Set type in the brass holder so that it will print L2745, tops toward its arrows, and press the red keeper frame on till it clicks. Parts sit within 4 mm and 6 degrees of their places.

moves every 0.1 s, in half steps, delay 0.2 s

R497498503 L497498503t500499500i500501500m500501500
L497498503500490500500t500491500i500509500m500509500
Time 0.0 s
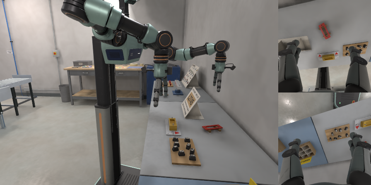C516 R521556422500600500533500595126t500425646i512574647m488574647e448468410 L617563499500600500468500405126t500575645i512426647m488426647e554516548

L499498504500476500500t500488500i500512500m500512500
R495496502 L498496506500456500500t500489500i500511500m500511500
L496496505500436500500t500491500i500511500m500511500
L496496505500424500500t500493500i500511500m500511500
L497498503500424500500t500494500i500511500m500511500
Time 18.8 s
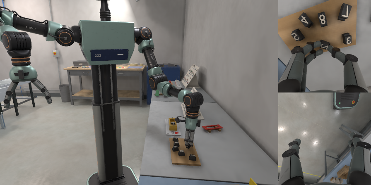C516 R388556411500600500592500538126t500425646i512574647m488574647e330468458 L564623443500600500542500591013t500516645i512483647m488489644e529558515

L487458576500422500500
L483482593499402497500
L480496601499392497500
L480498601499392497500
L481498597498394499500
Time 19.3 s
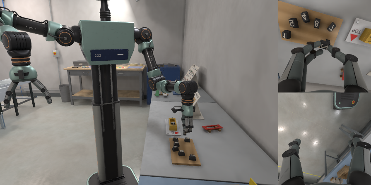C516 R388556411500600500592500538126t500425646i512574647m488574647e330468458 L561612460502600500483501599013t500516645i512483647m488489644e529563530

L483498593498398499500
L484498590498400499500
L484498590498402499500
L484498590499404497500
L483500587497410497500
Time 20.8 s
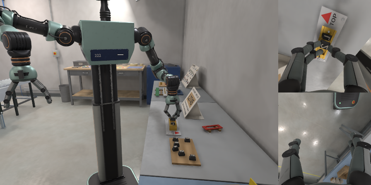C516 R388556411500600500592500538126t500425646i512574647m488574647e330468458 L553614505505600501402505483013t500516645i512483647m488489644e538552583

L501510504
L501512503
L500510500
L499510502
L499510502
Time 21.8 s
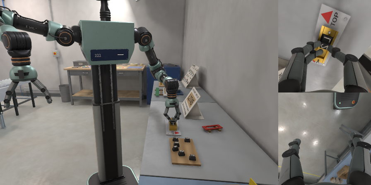C516 R388556411500600500592500538126t500425646i512574647m488574647e330468458 L553620505506600498402506482013t500516645i512483647m488489644e534552584

hold
L501498503
hold
L501500503
hold
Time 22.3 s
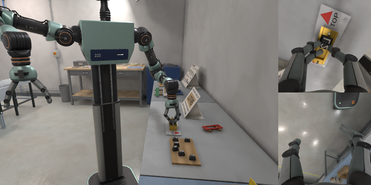C516 R388556412500600500592500538126t500425646i512574647m488574647e330468458 L553621505506600498402506482013t500516645i512483647m488489644e533553583

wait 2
L499500502501506498500t500497499i500507497
L499500502501510498500t500499500i500501500
L499500502500508500500t500501500i500499500m500499500
L501500503500504500500t500503500i500498500m500497500
Lt500505500i500497499m500495500
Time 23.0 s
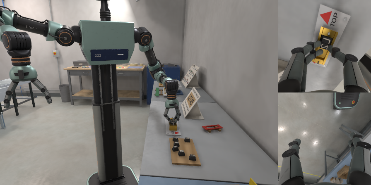C516 R388556411500600500592500538126t500425646i512574647m488574647e330468458 L553621505507600498401507486013t500516645i512483647m488489644e533554584

Lt500507500i500495499m500493501
Lt500508501m500492502
Lt500508501i500497500m500493502
Li500499500
L499494502t500501500m500497501
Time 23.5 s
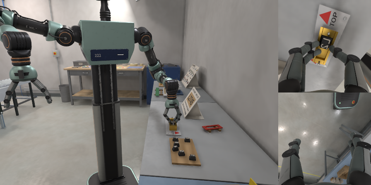C516 R388556411500600500592500538126t500425646i512574647m488574647e330468458 L553621505507600498401506487024t500521645i512478647m488483645e533553584

L500476500t500498500
L499460491500504500500t500498500m500498500
L498466455501520503500
L498482413503538503500
L494496382504548506500
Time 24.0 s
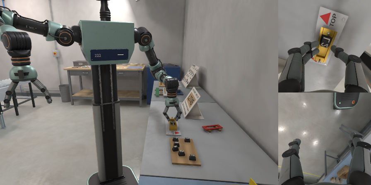C516 R388556411500600500592500538126t500425646i512574647m488574647e330468458 L553617504507600498401507488030t500525646i512477647m488478646e535552583

L492504370506552506500
L492510377504548506500t500501500
L492516394501540503500
L494522424499526502500
L497524453
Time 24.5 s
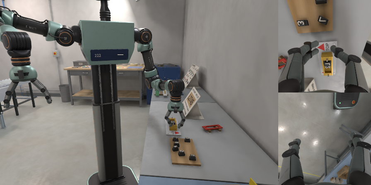C516 R388556411500600500592500538126t500425646i512574647m488574647e330467458 L551616475501600500404501528031t500524646i512477647m488477646e523566549

L500516481
hold
L502500501
hold
hold
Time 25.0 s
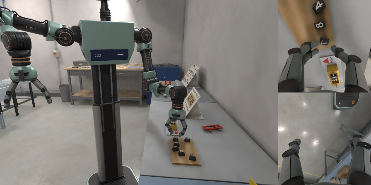C516 R388556411500600500592500538126t500425646i512574647m488574647e330468458 L550620463500600500408500539031t500525646i512477647m488477646e519567536

L501510503t500499500i500501500
L501520503500498500500t500495499i500503500m500502500
L499526504t500499500i500501500m500499500
L499522502t500496499i500503499m500502500
L501514503t500497500i500503500m500502500
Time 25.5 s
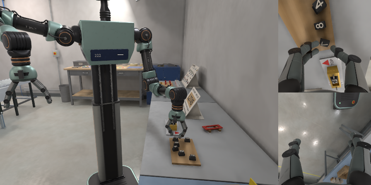C516 R388556411500600500592500538126t500425646i512574647m488574647e330468458 L550623463500600500408500538030t500524646i512477647m488477646e519567536

Lt500495500i500505500m500511500
hold
Lt500496500i500505500m500504500
Lt500495500i500505500m500504500
Lt500498500i500501500m500501500
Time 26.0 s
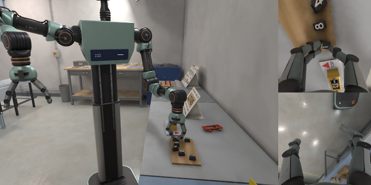C516 R388556411500600500592500538126t500425646i512574647m488574647e330468458 L550626463500600500408500538019t500519645i512482647m488484646e518567536

Lt500496498i500504498m500503499
Lt500493497i500506497m500505498
Li500507497
L499496502t500493497i500508497m500505498
L499478502i500509497m500503499
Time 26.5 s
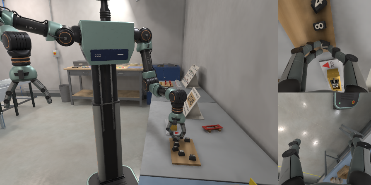C516 R388556411500600500592500538126t500425646i512574647m488574647e330468458 L550626463500600500407500538013t500516645i512483647m488489645e518567536

L501458504500498500500t500494498
L502440520500492500500
L504434544501484498500
L506452582501472496500
L507478615499460496500
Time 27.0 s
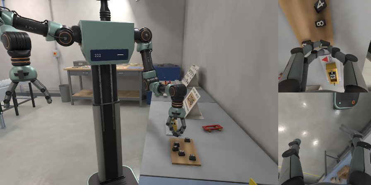C516 R388556411500600500592500538126t500425646i512574647m488574647e330468458 L550617465501600500406501534011t500515645i512482647m488493644e519567537

L508494630499452497500
L508496632499450497500
L507500621499456496500
L507504604501464496500
L504508575500478500500
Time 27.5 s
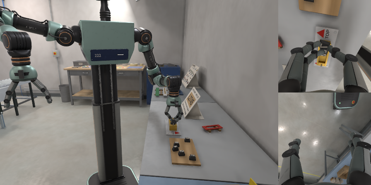C516 R388556412500600500592500538126t500425646i512574647m488574647e330468458 L552612495505600500400505497010t500515645i512482647m488493644e530561568

L502510549500490500500
L500506525
hold
hold
L501500504
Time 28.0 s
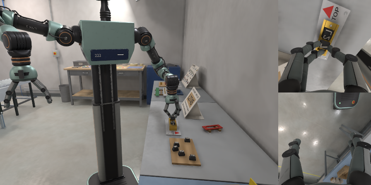C516 R388556411500600500592500538126t500425646i512574647m488574647e330468458 L553614509506600501402506484010t500515645i512482647m488493644e541547587

L501504504498500499500
L500508506496500499500
L501510504
L501510503498500499500
L499510502
L499512502
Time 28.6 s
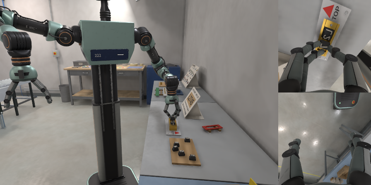C516 R388556411500600500592500538126t500425646i512574647m488574647e330468458 L553615510506600500402506483010t500515645i512482647m488493644e540547588

L499512502
L499510502
L499510502
L500510500i500510496
L498510499
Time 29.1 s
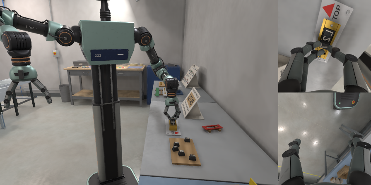C516 R388556411500600500592500538126t500425646i512574647m488574647e330468458 L553619509506600499402506483010t500515645i512482647m488493644e538549588

L499508497
L500504500
hold
hold
L502502501500506500500t500497499i500508497
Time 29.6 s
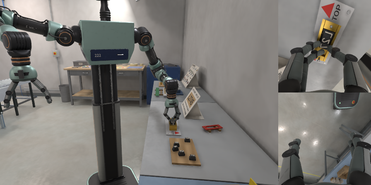C516 R388556411500600500592500538126t500425646i512574647m488574647e330467458 L553621509506600499402506483010t500515644i512482647m488493644e535551587

L502502501500510500500t500499500i500503499
L502502501500508500500t500501500i500499500m500499500
Lt500502500i500498500m500497500
Lt500504500i500497500m500496500
Lt500505500i500496500m500495500
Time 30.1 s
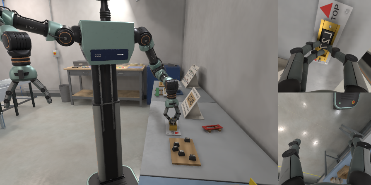C516 R388556412500600500592500538126t500425646i512574647m488574647e330468458 L553621509506600499401506488011t500515644i512481647m488493644e535551586

Lt500509501i500495500m500489502
L499500502t500510502i500498500m500489502
Lt500511502m500491502
L499498504t500510502i500501500m500494501
L499480504t500502501
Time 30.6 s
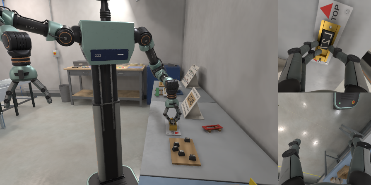C516 R388556411500600500592500538126t500425646i512574647m488574647e330468458 L553621508506600499401506488024t500520644i512476647m488483645e535551586

L499462497500508500500t500497500
L497462478502536501500
L496474456504566499500
L494486443504588499500
L492494436506596502500
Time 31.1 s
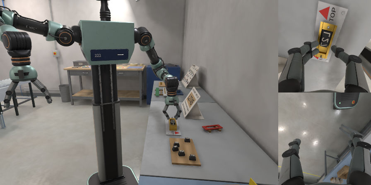C516 R388556412500600500592500538126t500425646i512574647m488574647e330468458 L553616507506600499400506499031t500525646i512477647m488478646e538550586

L492500436506598502500
L492502436504598501500
L492500436504600501500
L494500439504600499500
L493500434502604501500
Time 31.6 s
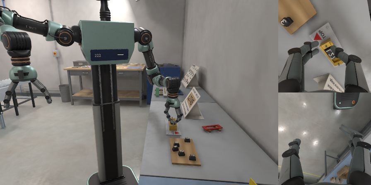C516 R388556411500600500592500538126t500425646i512574647m488574647e330468458 L551614490504600499432504574030t500525645i512477647m488477646e527562567

L493502434502604501500
L494500432504604501500
L493500434504602501500m500499500
L493500434502604501500
L494500437499604502500
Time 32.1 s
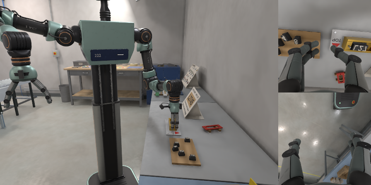C516 R388556411500600500592500538126t500425646i512574647m488574647e330468458 L549615473502600499517500599030t500525645i512477647m488477646e519567547

L493500434499604502500
L495500435500602500500
L492506432500594500500
L493514434499582502500
L494522443499556502500
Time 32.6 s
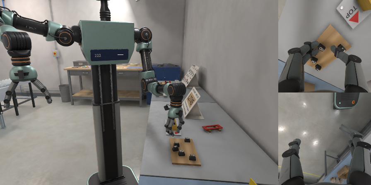C516 R388556411500600500592500538126t500425646i512574647m488574647e330468458 L547615455500600500589500545031t500525645i512477647m488477646e516566528

L495524458500528500500
L497516478
L500504494498502499500
L501498503
hold
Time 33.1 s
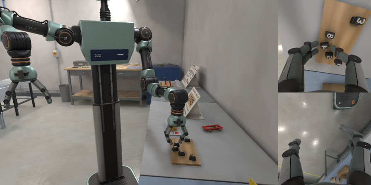C516 R388556411500600500592500538126t500425646i512574647m488574647e330468458 L545620441500600501600500504031t500525645i512477647m488477646e515562515

L501500503t500499500i500501500m500501500
L502508501t500497499i500503499
L502520501t500499500i500501500
L502526501
L501524503t500499500i500502500m500502500
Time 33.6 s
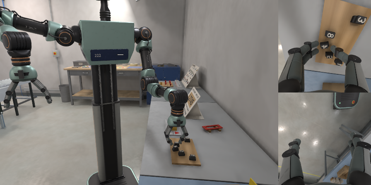C516 R388556411500600500592500538126t500425646i512574647m488574647e330468458 L545621441500600500600500504029t500524645i512477647m488477646e515562515

L501516504t500490500i500510500m500510500
Lt500498500i500502500m500501500
Lt500499500i500501500m500501500
Lt500499500i500502500m500500501
Lt500495499i500504499m500504499
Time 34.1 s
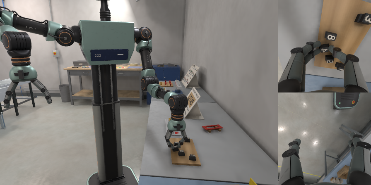C516 R388556411500600500592500538126t500425646i512574647m488574647e330468458 L545626441500600500600500504018t500518645i512483647m488482646e516562515

Lt500492498i500507499m500507499
Lt500496500i500504500m500506500
Lt500499500i500501500m500503500
Lt500496499i500501499m500505498
L501498503t500492497i500503498m500507497
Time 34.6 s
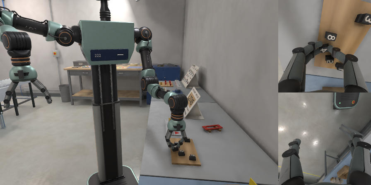C516 R388556411500600500592500538126t500425646i512574647m488574647e330468458 L545626441500600500600500504014t500516645i512487646m488482647e516562515

L501480503
L501456503t500492497i500504499m500509497
L504438527500504500500m500510497
L507436560501510503500
L514454600501518503500
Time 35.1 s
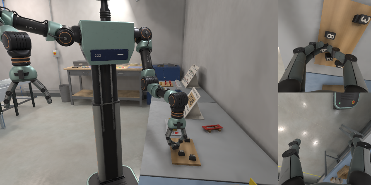C516 R388556411500600500592500538126t500425646i512574647m488574647e330468458 L545622441500600500600500504012t500515645i512490644m488482647e515562515

L521478630501524503500
L523494649501526504500
L523498649501526504500
L521498647501528503500
L520498644501528503500
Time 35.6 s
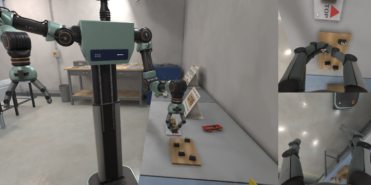C516 R388556411501600500592499538126t500425646i512574647m488574647e330468458 L549612467498600500599502488010t500514645i512492644m488482647e521567540

L517498635502524505500
L515498622502520505500
L512502601501516504500
L508510575499510502500
L506512544499504502500
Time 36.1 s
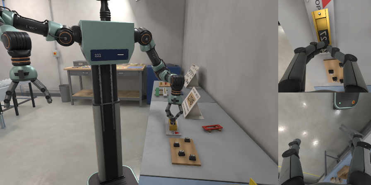C516 R388556412500600500592500538126t500425646i512574647m488574647e330468458 L554612502496600502594505466010t500514645i512492644m488482647e544550580

L502506518
L500500506
hold
hold
L501500503499502502500t500494498m500511496
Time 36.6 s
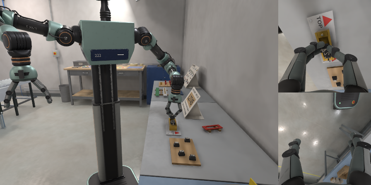C516 R388556411500600500592500538126t500425646i512574647m488574647e330468458 L555614513494600502592506462010t500514645i512492644m488482647e554536589

L505502504496504505500
L505504504496506507500
L501508503
L500510500
L499510502
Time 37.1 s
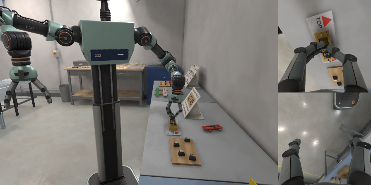C516 R388556411500600500592500538126t500425646i512574647m488574647e330468458 L556615513492600500591508460010t500514645i512492644m488482647e556533589

L499508502
L499508502
L499510502
L499510502
L499510502
